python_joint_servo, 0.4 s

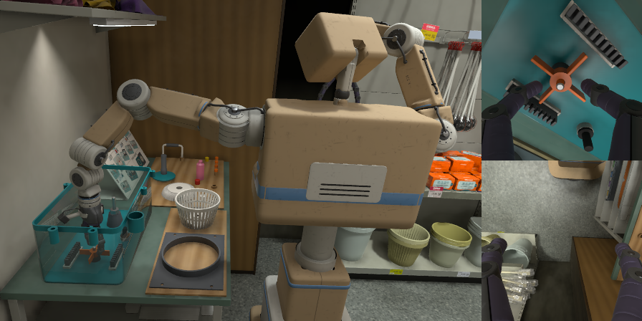R joints 155 -11 -144 65 -68 83 59, 390 -119 474, 0 0 -100, 0 100 0, 126, tips 0 -74 146, 0 74 147. L joints 117 65 112 87 45 13 -22, 25 682 52, 0 -1 -100, 73 68 -1, 46, tips 0 31 146, 0 -31 147. Torso joints 523. Base. Camera -874 322 711, 93 -7 -37, -4 -100 7
right.servo_j([2.704, -0.200, -2.505, 1.138, -1.194, 1.444, 1.034])
right.gripper.move(0.126)
right.move_thumb(0.000, -0.074, 0.146)
right.move_index(0.000, 0.074, 0.147)
left.servo_j([2.037, 1.133, 1.962, 1.524, 0.777, 0.222, -0.388])
left.gripper.move(0.046)
left.move_thumb(0.000, 0.031, 0.146)
left.move_index(0.000, -0.031, 0.147)
torso.move(0.523)
base.move(0.000, 0.000, 0.000)

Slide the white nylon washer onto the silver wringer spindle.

right.servo_j([2.705, -0.200, -2.506, 1.137, -1.193, 1.446, 1.034])
left.servo_j([2.131, 0.871, 1.733, 1.721, 0.961, 0.266, -0.428])
left.gripper.move(0.045)
left.move_index(0.000, -0.032, 0.147)
